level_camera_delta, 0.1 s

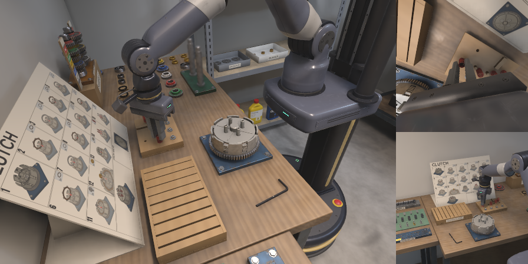R -148 412 514, 0 100 0, -90 0 45, 15. Base. Camera 1344, -5 63 78, 100 8 0

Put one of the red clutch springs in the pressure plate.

R500495500500500500485 B500500500
